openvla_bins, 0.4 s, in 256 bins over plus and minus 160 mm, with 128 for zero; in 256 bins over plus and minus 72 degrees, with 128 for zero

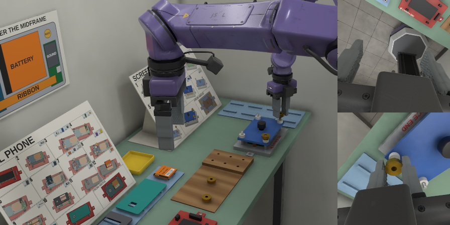R 402 1 1606, 7 90 43, -91 23 -34, 27. L 7 35 878, 7 90 43, 21 -43 88, 94. Base. Camera 803, -7 -90 -43

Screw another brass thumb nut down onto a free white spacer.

128 132 129 128 128 128 0 128 128 128 128 128 128 255 128 128 128
